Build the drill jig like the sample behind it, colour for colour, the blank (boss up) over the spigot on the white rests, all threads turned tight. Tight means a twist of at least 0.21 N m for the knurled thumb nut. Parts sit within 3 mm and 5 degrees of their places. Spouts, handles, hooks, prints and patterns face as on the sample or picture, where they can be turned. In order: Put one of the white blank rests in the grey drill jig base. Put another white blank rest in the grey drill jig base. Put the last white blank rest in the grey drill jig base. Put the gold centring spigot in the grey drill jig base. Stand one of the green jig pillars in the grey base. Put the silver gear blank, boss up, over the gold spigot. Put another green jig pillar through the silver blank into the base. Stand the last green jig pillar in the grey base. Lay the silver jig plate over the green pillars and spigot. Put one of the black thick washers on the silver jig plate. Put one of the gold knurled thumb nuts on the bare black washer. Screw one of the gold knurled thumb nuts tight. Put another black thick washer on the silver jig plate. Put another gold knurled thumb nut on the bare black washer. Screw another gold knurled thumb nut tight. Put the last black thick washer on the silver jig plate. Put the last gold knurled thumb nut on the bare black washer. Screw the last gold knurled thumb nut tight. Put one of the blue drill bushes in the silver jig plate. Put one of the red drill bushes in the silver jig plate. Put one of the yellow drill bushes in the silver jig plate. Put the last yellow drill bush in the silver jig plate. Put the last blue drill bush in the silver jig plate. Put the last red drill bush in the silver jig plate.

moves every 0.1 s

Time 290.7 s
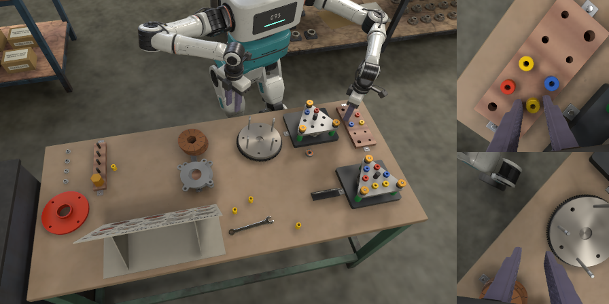C557 R504749466500600500570500429037e432682488 L632782480500600500448500415033e654713553

hold
L500500500500500500468
hold
hold
hold
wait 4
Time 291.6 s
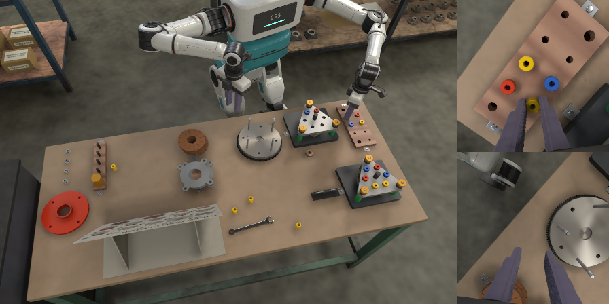C557 R504749466500600500570500429037e432682488 L632782480500600500448500415021e654713553

L500491500
L500480500
L499465500
L498454499501500500500
L495448497501499500500
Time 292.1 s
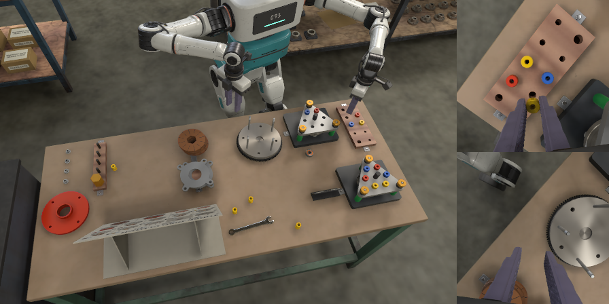C557 R504749466500600500570500429037e432682488 L632768480500600500448500415021e654707552

L489449494
L481457490500498500500
L473468486500498500500
L465483481500498500500
L458494477500498500500
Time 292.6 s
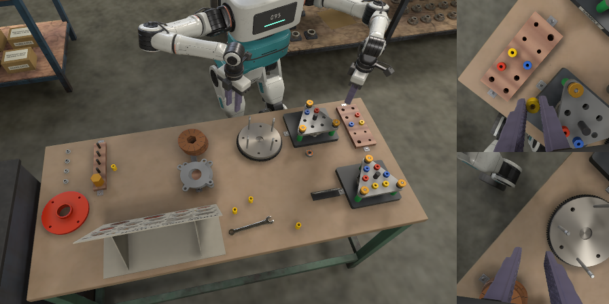C557 R504749466500600500570500429037e432682488 L620748474500600500450500413021e645697542

L453500474
L452501473500499500500
L452502474499498500500
L454505476499498500500
L463515480499499500500
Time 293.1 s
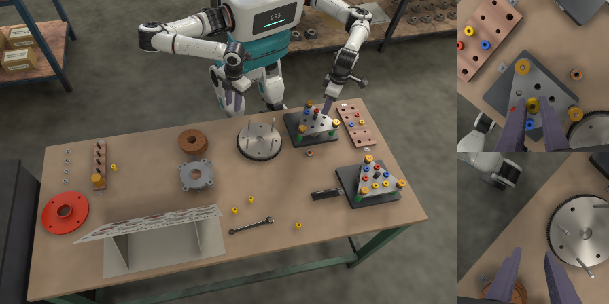C557 R504749466500600500570500429037e432682488 L594749460500600501453501412021e623696527

L474524485499499500500
L487525492499499500500
L496521498
L499511500
L500503500500499500500
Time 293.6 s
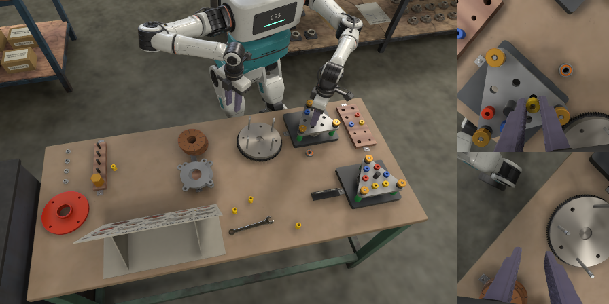C557 R504749466500600500570500429037e432682488 L587760456500600500454500411021e617701524

hold
hold
L500504500
L500509500
L501510500
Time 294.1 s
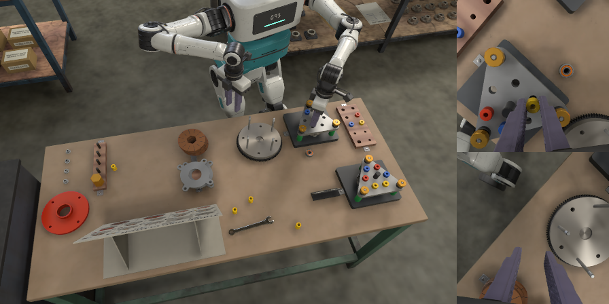C557 R504749466500600500570500429037e432682488 L587761455500600500455500411021e617702524

L501509500
L500509500
L500510500
L500511500
L500511500
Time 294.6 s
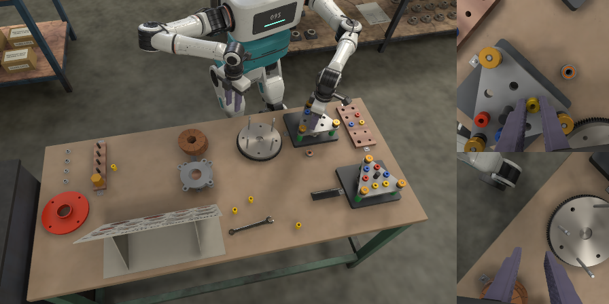C557 R504749466500600500570500429037e432682488 L587766455500600500455500411021e618704524

L500508500
hold
hold
L500504500
L500501500500500500510
L500500500500500500508
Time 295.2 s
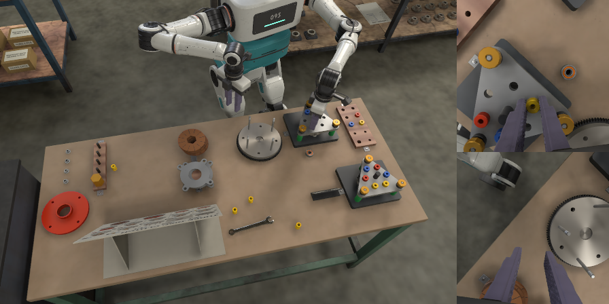C557 R504749466500600500570500429037e432682488 L587766455500600500455500411021e618704524

hold
hold
L500498500
L500491500
L500481500
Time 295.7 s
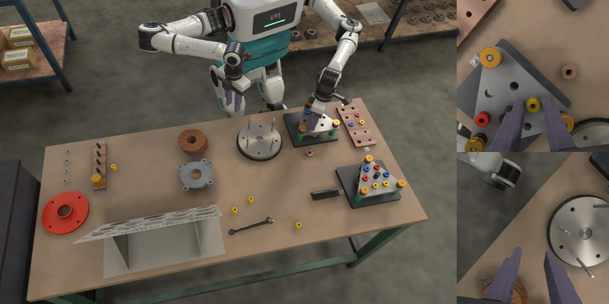C557 R504749466500600500570500429037e432682488 L587764455500600500455500411029e618703524

L502468500500501500500
L505460502501501500503
L512466504500501500500
L520480506500501500500
L533491508500501500500
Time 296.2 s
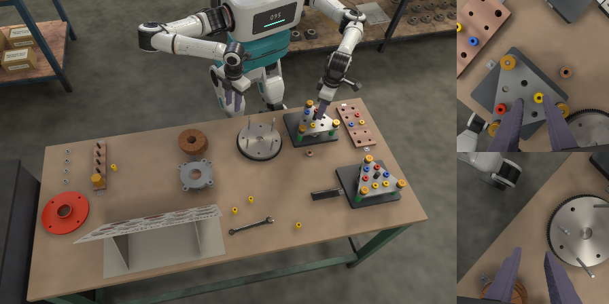C557 R504749466500600500570500429037e432682488 L592748457500600500454500411032e620695526

L543498511
L550500513501502500500
L553501514
L553501514500501500500
L553500514500501500500
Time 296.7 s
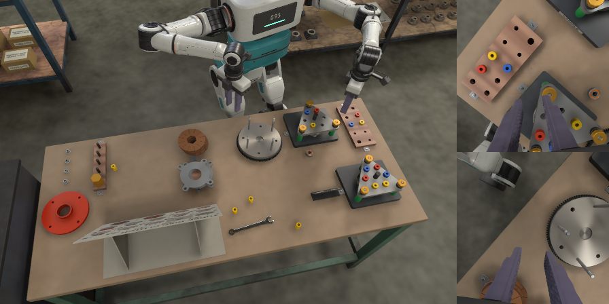C557 R504749466500600500570500429037e432682488 L619748464500600500451500413032e637696535

L552500514500502500500
L550500513
L540502511
L529506508500501500500
L519521505
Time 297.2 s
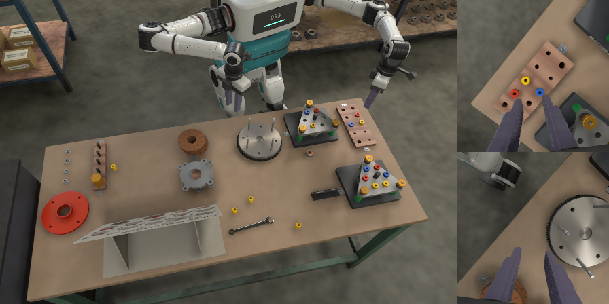C557 R504749466500600500570500429037e432682488 L642749471499600500449499414032e647697544

L513535503501502499500
L508546502
L504547501500501500500
L501537500
L500523500
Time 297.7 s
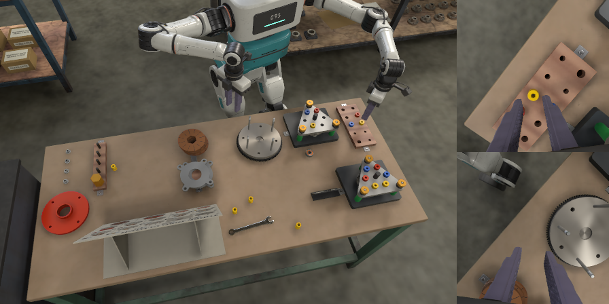C557 R504749466500600500570500429037e432682488 L646770472500600500447500415032e650707546

L500511500
L500504500
hold
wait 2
L500504500
L500510500
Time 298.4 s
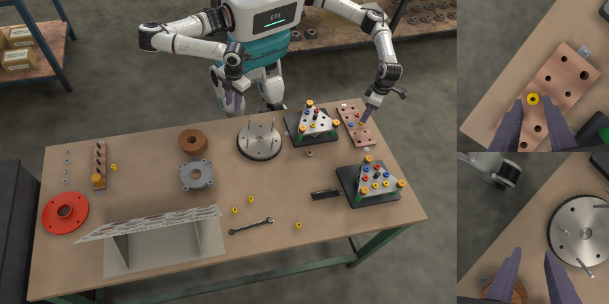C557 R504749466500600500570500429037e432682488 L646774472500600500447500415032e650709547

L500515500
L499516500
L499514500
L500511500
hold
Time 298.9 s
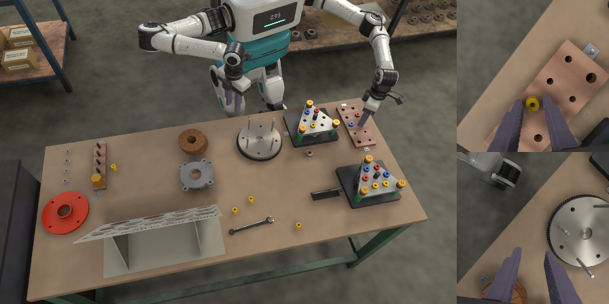C557 R504749466500600500570500429037e432682488 L646781472500600500447500415032e649712547

L500502500
hold
L500500500500500500468
hold
hold
hold
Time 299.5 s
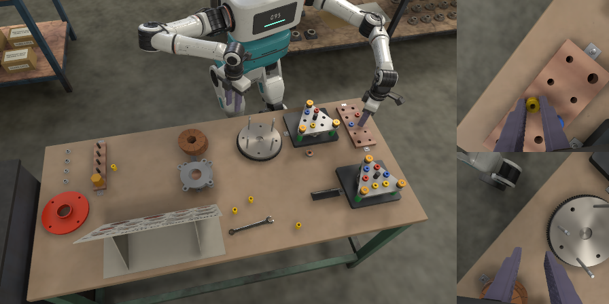C557 R504749466500600500570500429037e432682488 L646782472500600500447500415021e649712547

hold
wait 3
L500491500
L500480500
L500466500
L498455499
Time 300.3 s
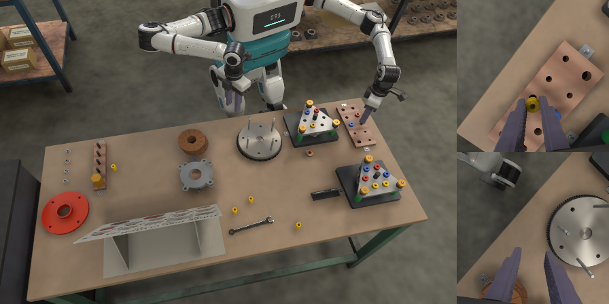C557 R504749466500600500570500429037e432682488 L646774472500600500447500415021e650709547

L494448498
L488448497
L480457495
L471469492
L462483489
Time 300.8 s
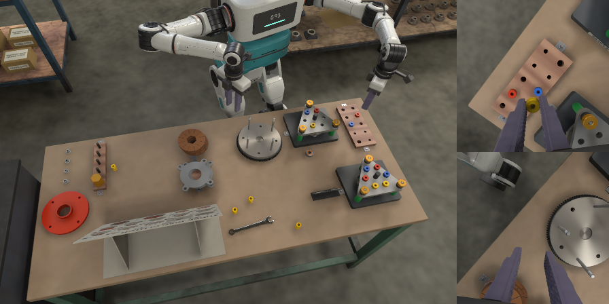C557 R504749466500600500570500429037e432682488 L637749469500600500447500415021e645697542

L454494487
L449499486
L447500486
L448502486499500500500
L451506486
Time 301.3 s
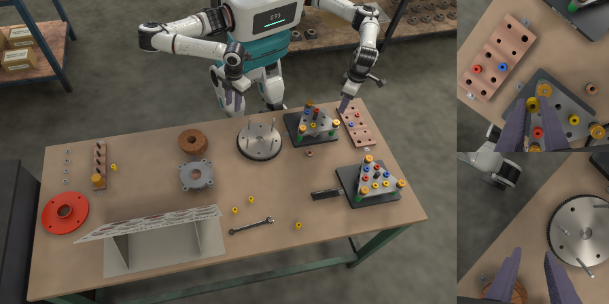C557 R504749466500600500570500429037e432682488 L610748462500600500447500415021e632696532

L460516488
L472524492
L486524496
L495520499
L499511500
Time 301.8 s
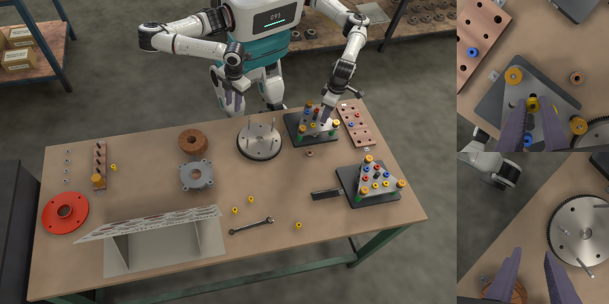C557 R504749466500600500570500429037e432682488 L597759458500600500447500415021e625701527

hold
hold
hold
hold
L500504499
L500508499
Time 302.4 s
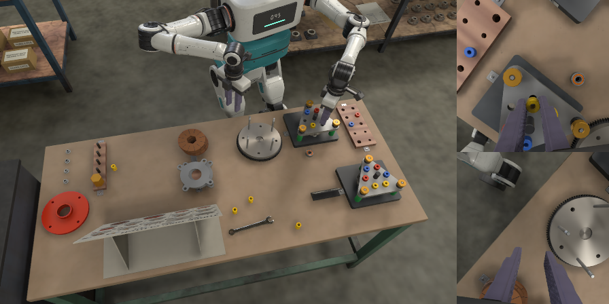C557 R504749466500600500570500429037e432682488 L597761457500600500447500415021e625701527

L500510500
L500509500
L500510500
L500511500
L500511500
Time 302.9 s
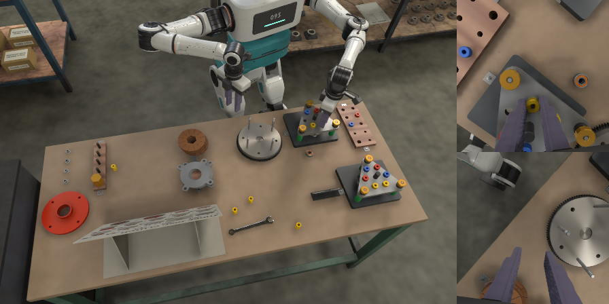C557 R504749466500600500570500429037e432682488 L597766457500600500447500415021e625704527

L500511500
hold
hold
hold
L500504500
L500501500501500500510
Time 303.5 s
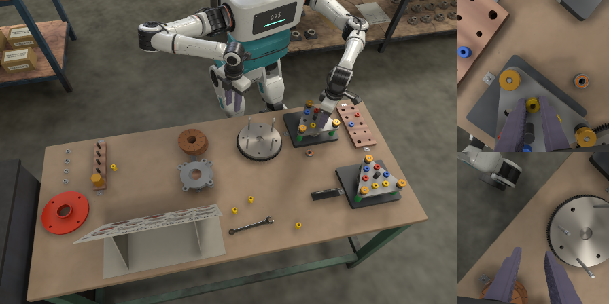C557 R504749466500600500570500429037e432682488 L597766457500600500447500415021e625704527

L500500500501500500508
hold
hold
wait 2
L500499500
L500493500
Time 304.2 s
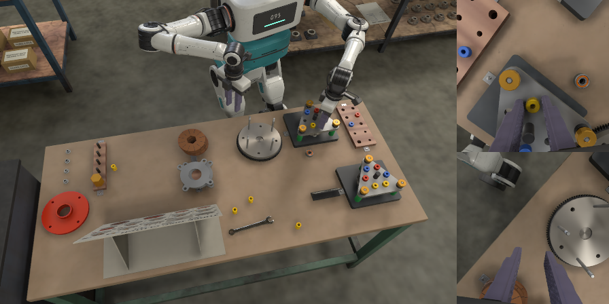C557 R504749466500600500570500429037e432682488 L597766457500600500447500415029e625704527

L500486500
L503480501
L508478502500500500503
L520482506
L532487510
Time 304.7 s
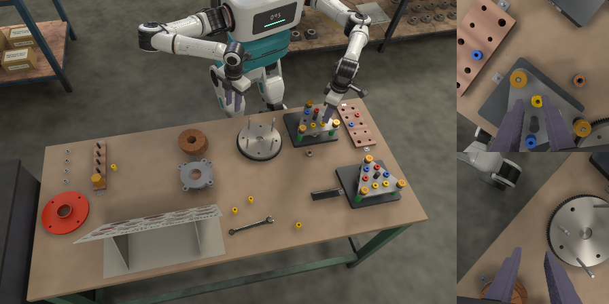C557 R504749466500600500570500429037e432682488 L601756459500600500447500415029e627700528

L541494512
L545498514
L545501514
L544504514
L537513512
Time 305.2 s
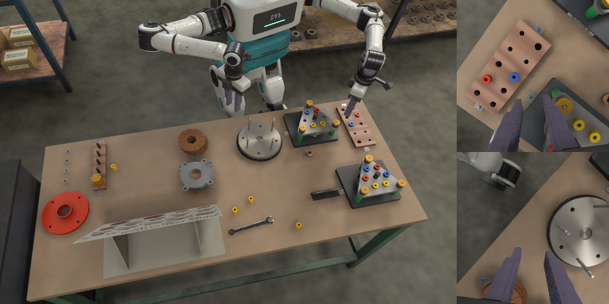C557 R504749466500600500570500429037e432682488 L625755466500600500447500415032e642700539

L529523509
L520532505
L512536503
L505530502
L501519501
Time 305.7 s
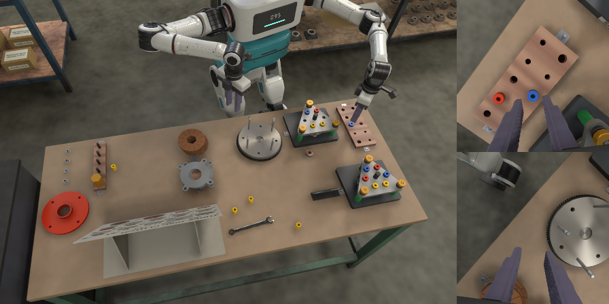C557 R504749466500600500570500429037e432682488 L635771469500600500447500415032e647707543

L500509500
hold
hold
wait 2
L499505500
L499510500
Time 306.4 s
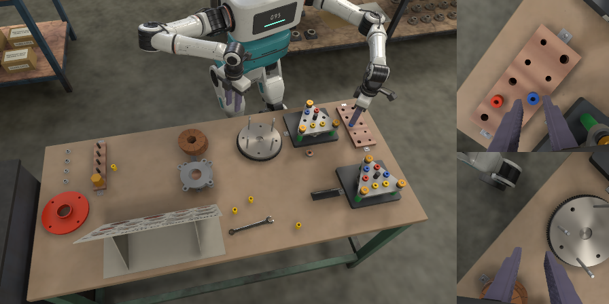C557 R504749466500600500570500429037e432682488 L634774469500600500447500415032e647709543

L500514500
L500516500
L500515500
L500511499
L500506500
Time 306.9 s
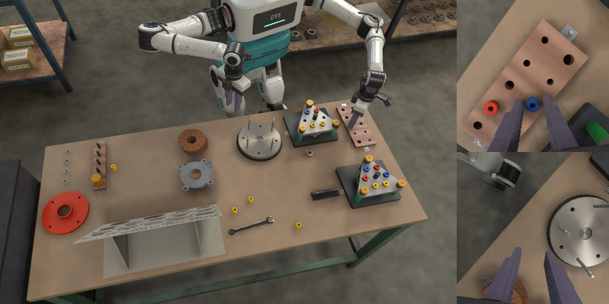C557 R504749466500600500570500429037e432682488 L634781469500600500448500415032e646712543

hold
hold
L500500500500500500468
hold
hold
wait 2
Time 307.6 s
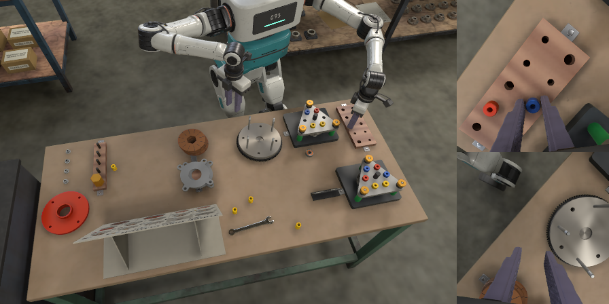C557 R504749466500600500570500429037e432682488 L634782469500600500447500415022e646713543

hold
hold
hold
L500493500
L499484500
L499472500
